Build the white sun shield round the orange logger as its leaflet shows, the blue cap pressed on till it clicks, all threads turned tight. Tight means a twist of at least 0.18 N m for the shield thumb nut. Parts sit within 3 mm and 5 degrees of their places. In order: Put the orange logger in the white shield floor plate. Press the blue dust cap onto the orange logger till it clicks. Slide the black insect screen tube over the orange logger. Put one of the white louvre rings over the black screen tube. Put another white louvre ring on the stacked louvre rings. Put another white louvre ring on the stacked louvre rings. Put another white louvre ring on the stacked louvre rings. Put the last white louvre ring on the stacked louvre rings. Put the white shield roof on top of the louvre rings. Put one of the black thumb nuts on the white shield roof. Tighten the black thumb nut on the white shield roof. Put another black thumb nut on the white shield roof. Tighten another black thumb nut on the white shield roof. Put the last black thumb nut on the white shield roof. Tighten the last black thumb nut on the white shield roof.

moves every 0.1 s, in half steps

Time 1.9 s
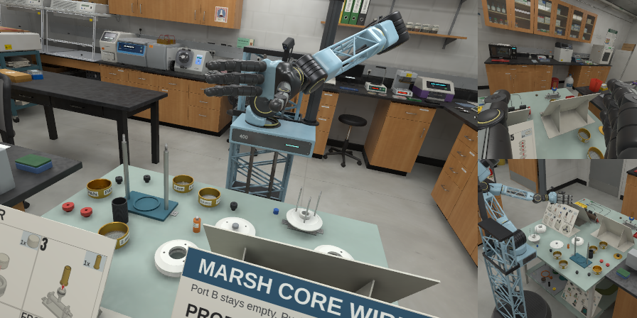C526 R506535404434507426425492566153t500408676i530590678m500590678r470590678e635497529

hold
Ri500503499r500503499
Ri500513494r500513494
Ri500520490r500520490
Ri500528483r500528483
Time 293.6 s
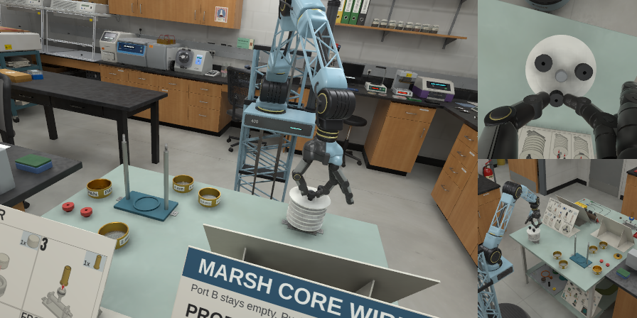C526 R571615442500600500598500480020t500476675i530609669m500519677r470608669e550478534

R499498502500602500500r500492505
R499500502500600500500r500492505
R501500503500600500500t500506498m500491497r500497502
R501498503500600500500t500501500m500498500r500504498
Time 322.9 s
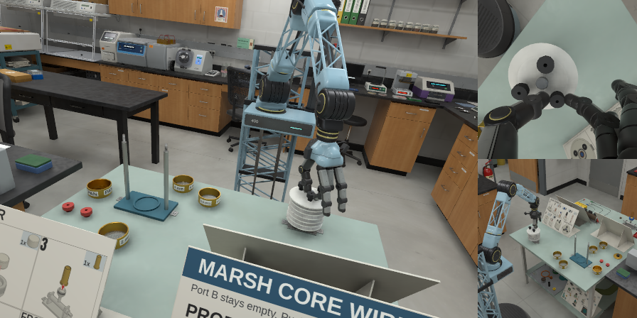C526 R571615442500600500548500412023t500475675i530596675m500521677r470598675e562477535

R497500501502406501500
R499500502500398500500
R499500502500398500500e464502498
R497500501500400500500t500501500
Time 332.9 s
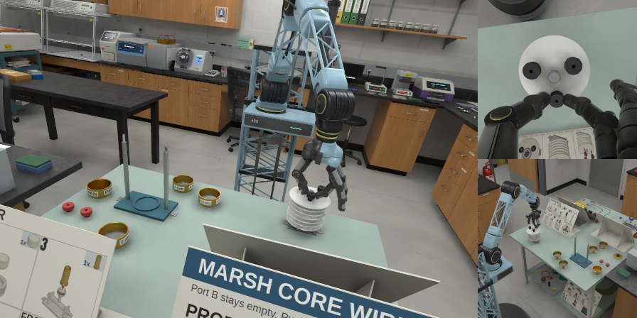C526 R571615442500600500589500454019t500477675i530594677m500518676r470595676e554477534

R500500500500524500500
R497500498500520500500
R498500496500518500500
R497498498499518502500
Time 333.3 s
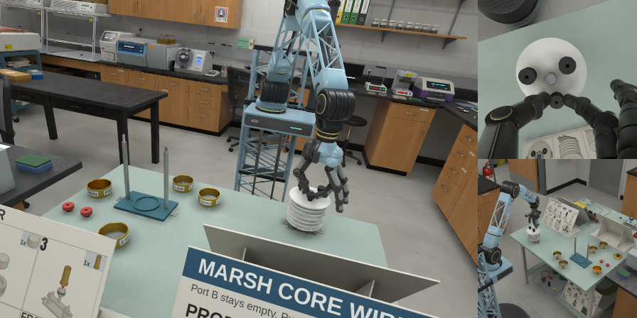C526 R571615443500600500581500442017t500478675i530594677m500518676r470595676e555477534

R497500498499528502500
R495500497500542500500
R496500495500544500500
R494500494500534500500
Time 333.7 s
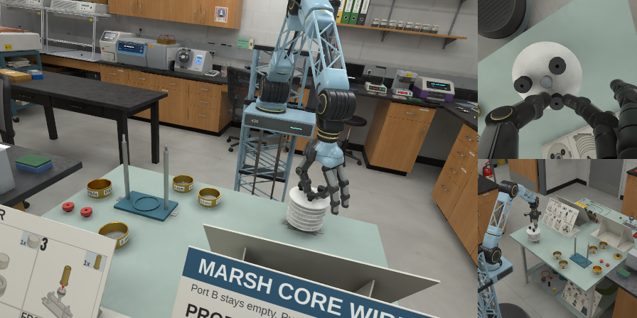C526 R572615443500600501564500423016t500478675i530594677m500517676r470595676e558477535

R491498495499524502500
R490498494499520502500
R489498496499518502500
R487500495500520500500
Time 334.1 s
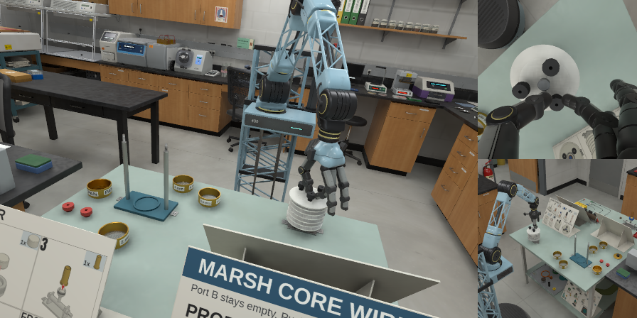C526 R573615443500600500553500415015t500479674i530594677m500517676r470595676e560477535

R487500495500528500500
R487500495499540502500
R498500499500500500500
hold
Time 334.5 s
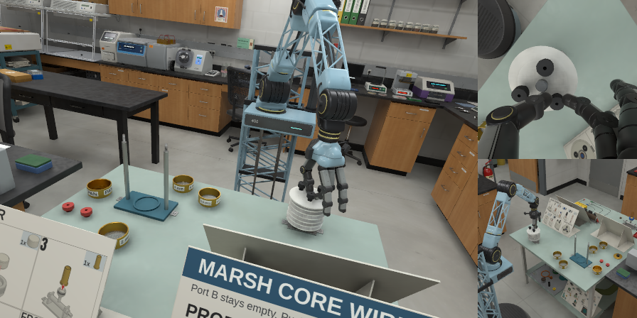C526 R572615443500600501546500411015t500479674i530594677m500518676r470595676e562477535

Rt500516494m500473487r500500501
hold
R498500499
Rt500515494m500474488
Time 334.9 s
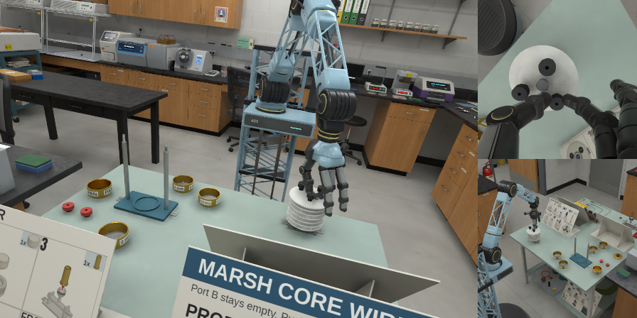C526 R572615443500600501547500412016t500479675i530594677m500518676r470595676e561477535

R500500500500498500500t500507497m500487495
Rt500500499m500500501
Rt500499500m500501500
Rr500501500
Rt500499500m500501499
hold
R497500501t500497500m500503500
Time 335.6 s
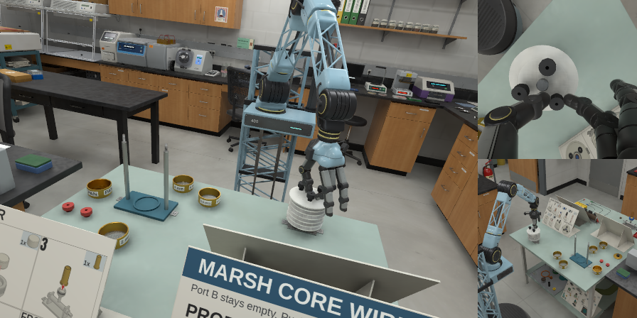C526 R573615443500600501548500412021t500477675i530594677m500520677r470596676e561477535

hold
Rm500502500
R498500499500496500500t500497500i500513494m500503500r500511493
R495500497500486500500t500497501i500519489m500504501r500514492
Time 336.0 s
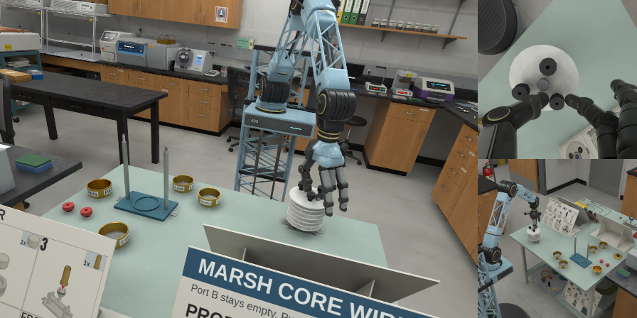C526 R572615443500600501549500413026t500474675i530597675m500523677r470598675e561477535

R490502497500470500500i500522486r500516490
R492502498500440500500i500517488r500516489
R497500498498414499500i500512491r500514489
R500498500498400499500t500499500i500506494r500511491
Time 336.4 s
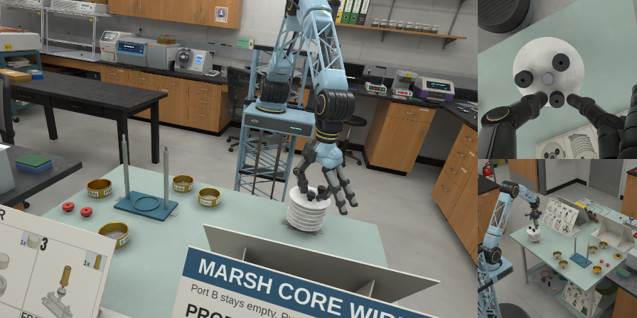C526 R571616442500600500578500437031t500472676i530621660m500526678r470618662e556477534

R499500502500398500500t500500501i500503497r500507494
R500500500499396502500t500500501i500502498
R500500500500400500500t500501500
R500500500500422500500t500503499m500497500r500500501
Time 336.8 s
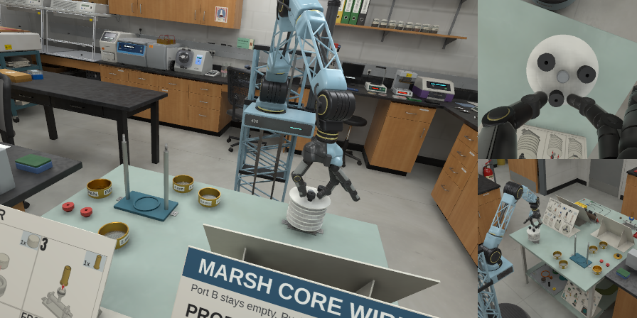C526 R571616442500600500600500505031t500471676i530621660m500526678r470624657e547478533

R500500500500452500500t500507498i500501499m500491498r500496504
R501500498500478500500t500501500i500503497m500501500r500499500
Ri500504496m500502501
R500500500r500504497
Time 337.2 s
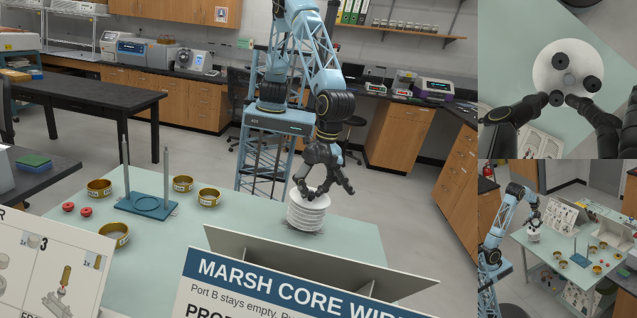C526 R571616442500600500596500528027t500474676i530621660m500524677r470620661e544479532

Rt500499500
hold
Rt500503500i500504497m500497500r500502499
Rt500505500m500495500
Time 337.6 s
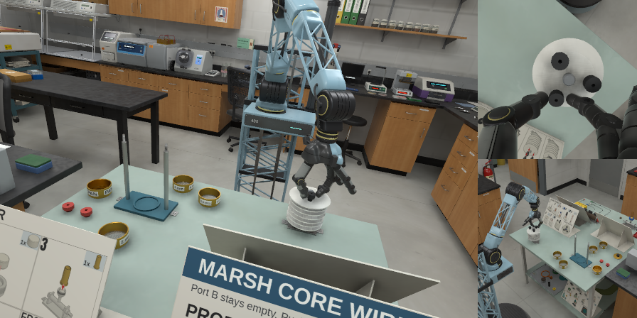C526 R571616442500600500596500527028t500473676i530622660m500525678r470625656e544479532

Rm500495500
R500500500500502500500t500499500m500495500
R502500501500506500500m500498500
R502500501500510500500t500508497i500498502m500489496r500499500
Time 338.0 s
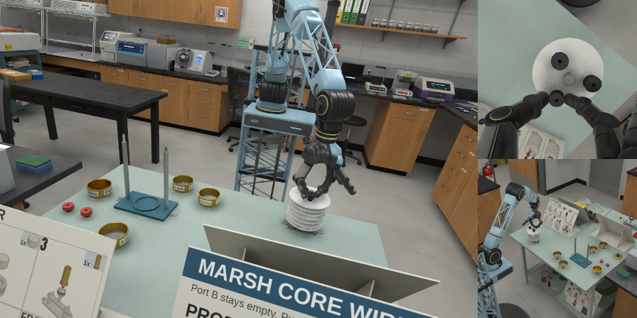C526 R571616442500600500597500526023t500474676i530625657m500520679r470624658e545479532

R500500500500516500500t500517494i500493506m500479491r500496503
R500500500500526500500t500524490m500470485r500493506
R500498500500532500500t500521492i500492506m500473487r500493506
R500498500500534500500t500521492i500492506m500472487r500494504
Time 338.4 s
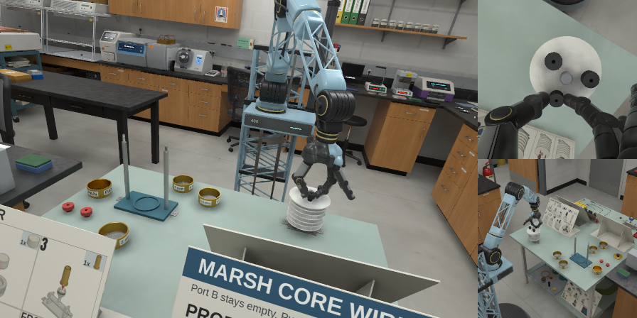C526 R571616442500600500600500510020t500476675i530617663m500519678r470615665e546479533

R500498500498536499500t500522492i500492506m500471486r500495504
R499498502498536499500i500492505r500495503
R500498500500532500500i500492505r500494504
R501498498500522500500i500492505
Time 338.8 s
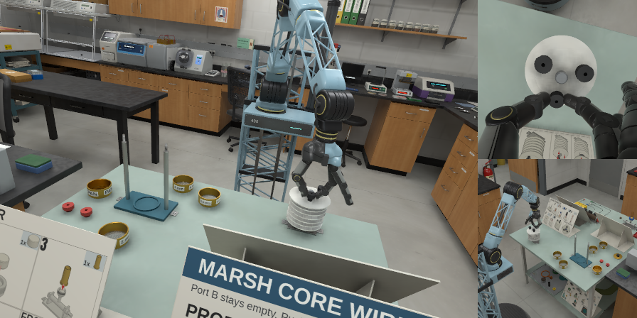C526 R571616442500600500599500486019t500477675i530607670m500519678r470608670e549478533

R501498498500514500500i500492505r500495503
R500498500500512500500
R500500500500512500500
R500498500500512500500
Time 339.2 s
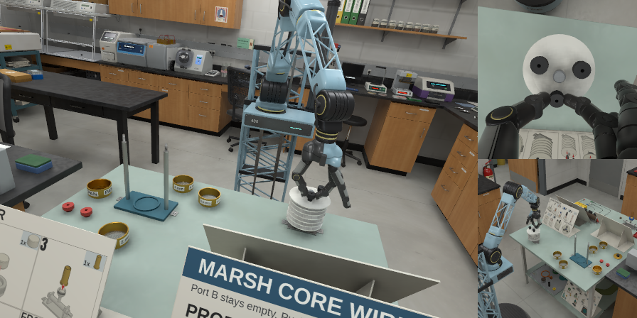C526 R571616442500600500597500477018t500477675i530600675m500519677r470603673e550478533

R500498500500512500500r500498501
R500500500500512500500
R500498500500514500500
R500498500500514500500
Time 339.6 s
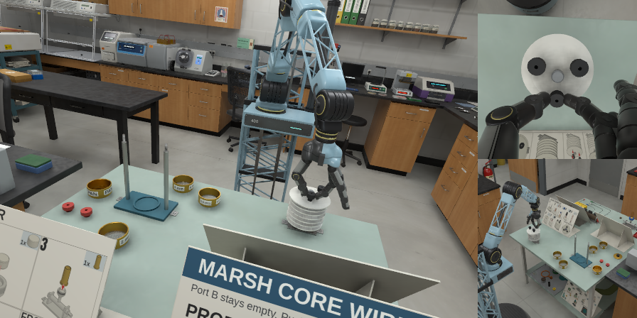C526 R571616442501600500595499469018t500477676i530600675m500519677r470602674e551478533

R500500500499512502500r500498501
R502500501499512502500
R500500500500500500500
hold
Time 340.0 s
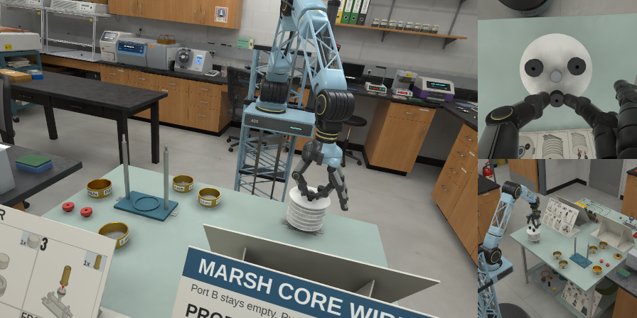C526 R571616442500600500594500465019t500477676i530600675m500519677r470600674e551478534

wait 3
Rt500519492m500472487r500499500
Rt500509497m500486495
R500500500500500500500t500499500m500499500r500501500
Rm500501500r500501500
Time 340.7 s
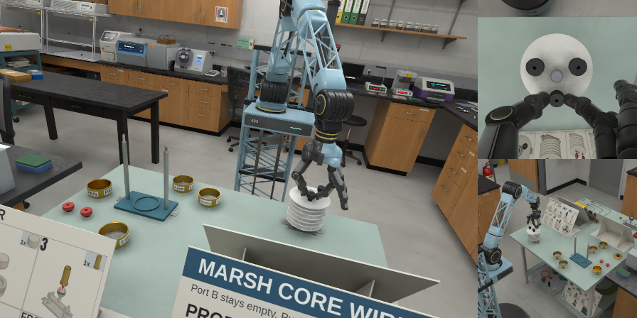C526 R571616442501600500594499467021t500476676i530600675m500520678r470600674e551478533

hold
Rt500500499
Rt500499500m500501500
Rt500496500m500504500
Rt500496500
hold
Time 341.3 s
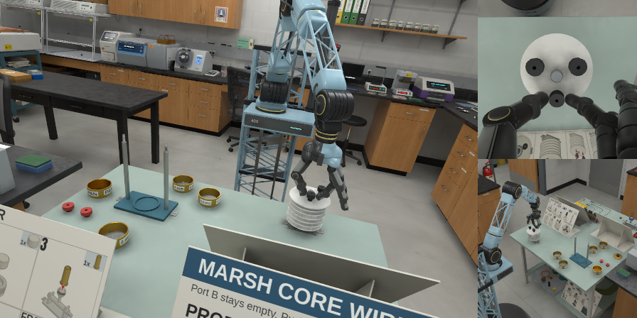C526 R571616442500600500594500466028t500472676i530600675m500524678r470600675e551478533

R499486502t500498500i500512493m500503500r500512492
R500462504497500501500t500495500i500515491m500506500r500514491
R500438516493500500500t500492500i500513491m500509500r500515490
R501424538488500500500t500490500i500508494m500511500r500514489
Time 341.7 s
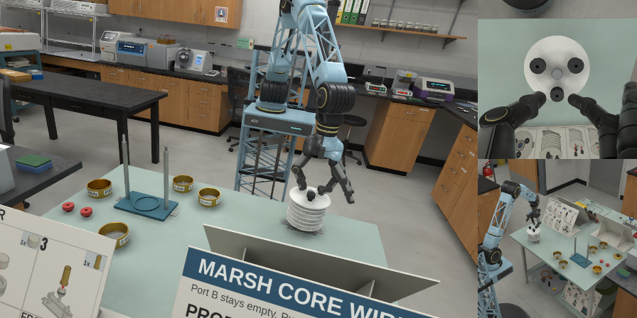C526 R571609443500600498594499466039t500468676i530613667m500530678r470613666e551474538

R501422561485500498500t500488500i500506496m500511500r500511491
R504428581485500498500t500488500i500507494m500511500e495430615
R502436592485500498500t500490500m500509500r500504497e498434622
R501440593484500500500t500494500i500508493e505442626
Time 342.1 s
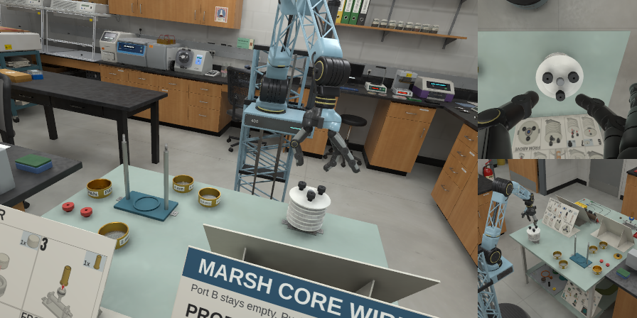C526 R571595458501599486594494467064t500455676i530618663m500542678r470624658e551460560

R502442592486500501500
R503448583488500500500
R502458568491500499500
R499468553494500499500i500501499
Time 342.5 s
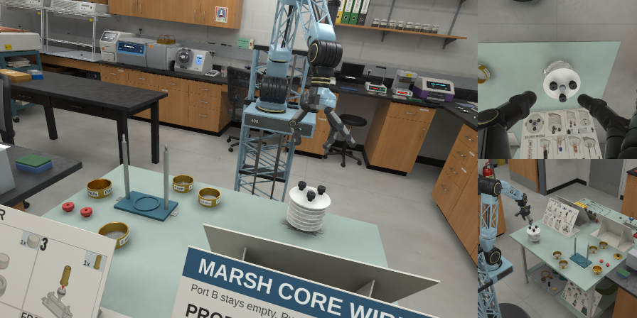C526 R572585473501597477594491468069t500453676i530624658m500545678r470624657e553452585

R499478537496500500500
R502488517
R502496504500500500500
R501500498
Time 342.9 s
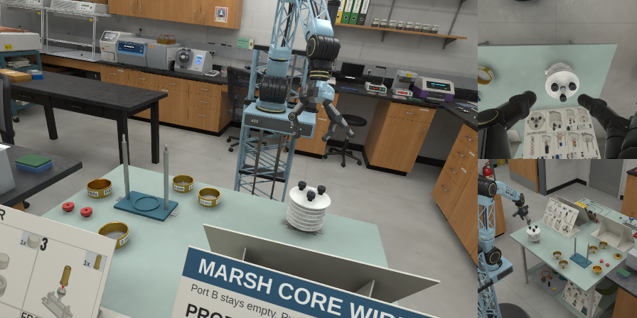C526 R572581479502597474594490468069t500452676i530624657m500545678r470624657e554450592

hold
hold
hold
hold
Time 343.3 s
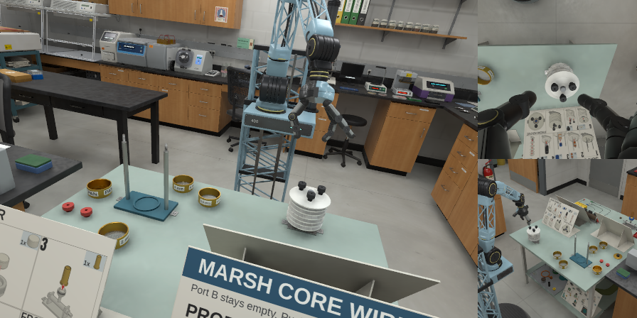C526 R572581479502597474594490468069t500452676i530624657m500545678r470624657e554450592

hold
hold
hold
hold
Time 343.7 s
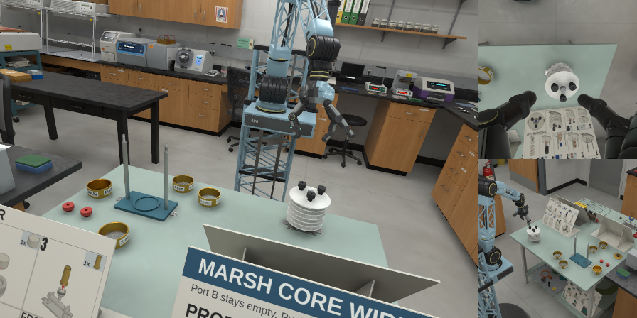C526 R572581479502597474594490468069t500452676i530624657m500545678r470624657e554450592

hold
hold
hold
hold
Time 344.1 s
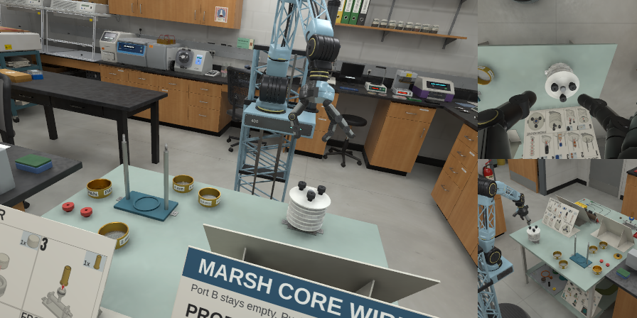C526 R572581479502597474594490468069t500452676i530624657m500545678r470624657e554450592

done
